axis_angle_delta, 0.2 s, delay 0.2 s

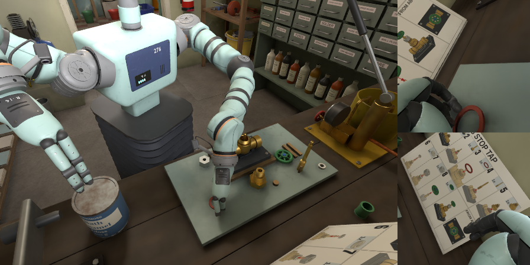R 393 -407 294, 0 0 -100, 100 0 0, 81, tips 13 -10 103, 18 89 104, 3 90 105. L 520 -181 20, 0 0 -100, -59 81 0, 24, tips 13 -14 91, 13 -64 91, 5 -36 59. Base. Camera 679 -439 533, -49 58 -66, 77 63 -2

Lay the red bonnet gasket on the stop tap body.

right position: 0.0 0.0 0.0; rotation: -0.95 -0.31 -0.10 0.1
left position: 0.0 0.1 0.3; gripper: 2.1; thumb: 0.0 -0.2 0.0; index: 0.0 0.1 0.0; middle: 0.0 0.0 0.1
base: 0.0 0.0 0.0
